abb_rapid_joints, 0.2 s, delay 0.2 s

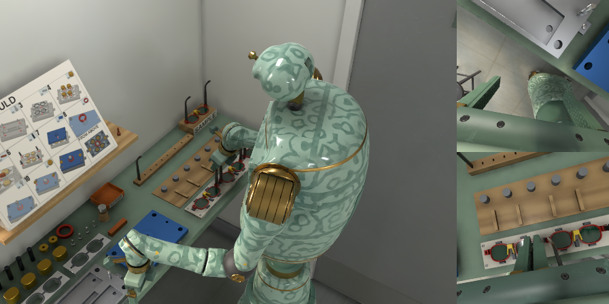R joints -18 13 -3 124 29 -98 59, 321 -293 931, 39 -14 -91, -33 -94 0, 4. L joints 10 -5 9 97 41 -131 38, 387 263 910, 0 0 -100, 0 -100 0, 110. Torso joints 499. Base. Camera -93 1138 2321, 18 -73 -66, -97 -26 1
T_ROB_R: MoveAbsJ [-18.1,12.8,-3.3,124.2,29.0,-97.7,59.0], vmax, fine, tool0;
T_ROB_R: g_MoveTo 4.2;
T_ROB_L: MoveAbsJ [10.0,-5.3,9.1,96.9,41.3,-131.4,38.0], vmax, fine, tool0;
T_ROB_L: g_MoveTo 110.0;
Set_torso [498.6];
Set_base [0.0,0.0,0.0];

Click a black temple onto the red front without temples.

T_ROB_R: MoveAbsJ [-18.4,13.2,-3.6,123.0,28.2,-95.7,58.7], vmax, fine, tool0;
T_ROB_R: g_MoveTo 0.0;
